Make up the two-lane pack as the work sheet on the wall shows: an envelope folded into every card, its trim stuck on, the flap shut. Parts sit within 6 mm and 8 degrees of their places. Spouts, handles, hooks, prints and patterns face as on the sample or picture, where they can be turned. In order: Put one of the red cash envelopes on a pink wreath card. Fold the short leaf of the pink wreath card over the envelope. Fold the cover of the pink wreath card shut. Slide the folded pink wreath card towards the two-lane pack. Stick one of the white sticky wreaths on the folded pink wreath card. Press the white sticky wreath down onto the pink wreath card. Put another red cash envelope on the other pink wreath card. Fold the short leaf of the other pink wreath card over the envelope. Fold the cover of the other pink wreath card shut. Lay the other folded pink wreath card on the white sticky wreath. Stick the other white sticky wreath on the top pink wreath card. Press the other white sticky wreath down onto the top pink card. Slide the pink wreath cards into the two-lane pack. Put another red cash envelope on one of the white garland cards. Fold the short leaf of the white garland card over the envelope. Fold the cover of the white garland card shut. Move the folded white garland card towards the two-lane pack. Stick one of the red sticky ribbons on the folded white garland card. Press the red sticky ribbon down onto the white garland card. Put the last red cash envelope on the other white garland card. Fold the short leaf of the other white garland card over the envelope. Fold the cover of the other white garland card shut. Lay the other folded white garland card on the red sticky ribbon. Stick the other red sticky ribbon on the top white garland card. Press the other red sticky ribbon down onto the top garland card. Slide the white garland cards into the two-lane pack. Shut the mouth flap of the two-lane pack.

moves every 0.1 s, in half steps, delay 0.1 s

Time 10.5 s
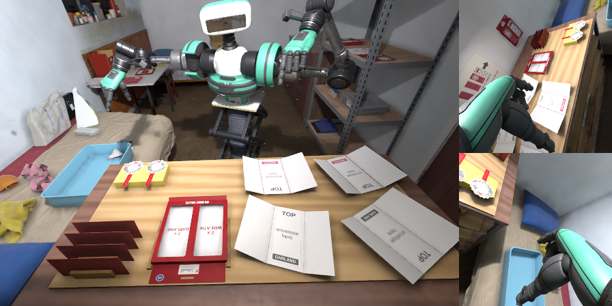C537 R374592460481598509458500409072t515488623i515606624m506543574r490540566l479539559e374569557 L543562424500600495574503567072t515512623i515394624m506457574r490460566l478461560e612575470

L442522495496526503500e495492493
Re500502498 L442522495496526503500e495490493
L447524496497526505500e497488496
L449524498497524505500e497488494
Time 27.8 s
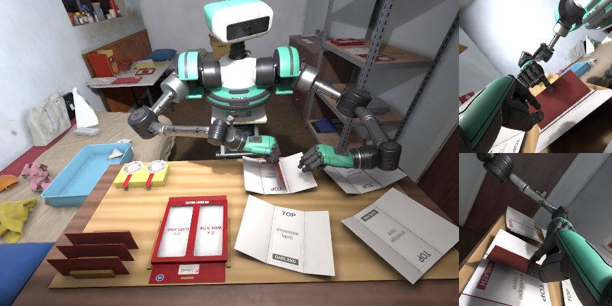C537 R531619386547588501588453487000t515537625i516555626m506545563r490543556l478542551e413598424 L551617374438577515575563480000t515462624i516445625m506457575r490460566l478461560e615594440

Rt500489499i499514499m500499505r500498507l501498506
Ri499508500m500499507
Rm500499505r500500504l500500503
Rm500500505r500500502l500500502
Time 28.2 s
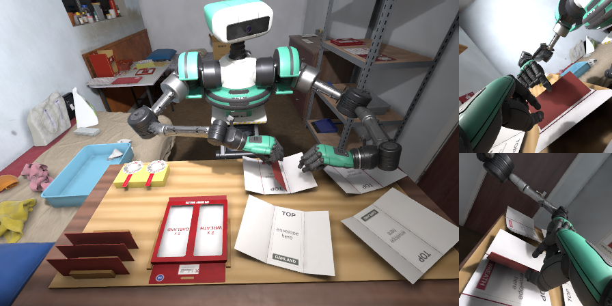C537 R531619386547588501588453487016t515525624i515569626m506544570r490540563l478539557e413598424 L551617374438577515575563480000t515462624i516445625m506457575r490460566l478461560e615594440

R502498500r500500502
R508494499i500499499r500500502
R506494497500500502500t500501500m500500501l501500501
R496500499501500506500
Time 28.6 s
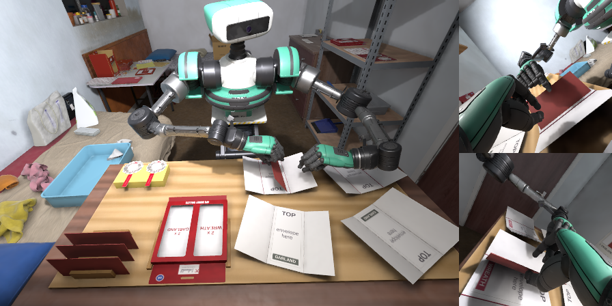C537 R532618386547588501588453487016t515525624i515568625m506544574r490541565l478539559e414597423 L551617374438577515575563480000t515462624i516445625m506457575r490460566l478461560e615594440

R486510498500500510500
R480518501499500516500
R478524502499500520500e495476495
R480526501500500522500
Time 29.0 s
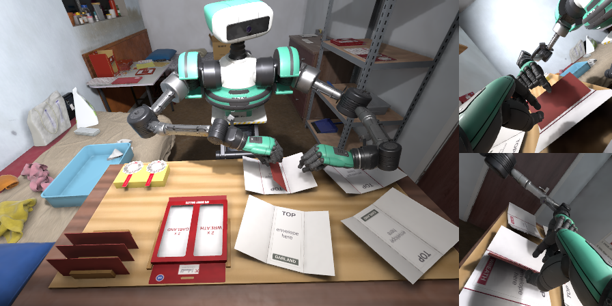C537 R529621386539592501591461487015t515526624i515568625m506544574r490541566l479539559e413595422 L551617374438577515575563480000t515462624i516445625m506457575r490460566l478461560e615594440

R482528499502500522500
R486528500501500520500
R484520501500500514500 L488506502
R480510501499500508500 L466516505
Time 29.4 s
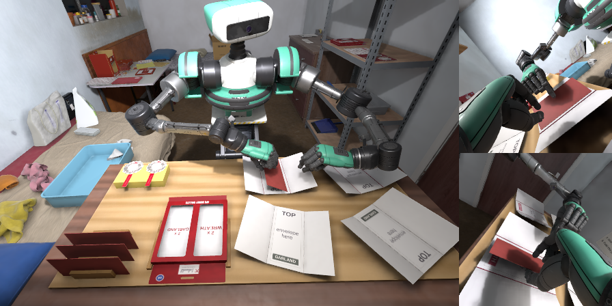C537 R525627386526597502596474487015t515526624i515568625m506544574r490541566l479539559e413592421 L551617374438577515575563480000t515462624i516445625m506457575r490460566l478461560e615594440

R464496504497496496500 L446530507
R443480511495492481500 L435544509
R424476520493488469500 L442550507
R412486530492486461500 L462548506
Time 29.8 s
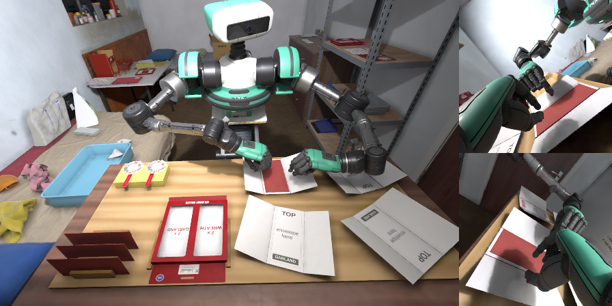C537 R517625387532595500594468491015t515526624i515568625m506544574r490541566l479539559e404595429 L540624375438577515575564480000t515462624i516445625m506457575r490460566l478461560e612599439

R426504530494486464500 L486536502
R455524523496490476500e464526554 L498522500
R490532512498494488500 L502510500e500496498
R513534504
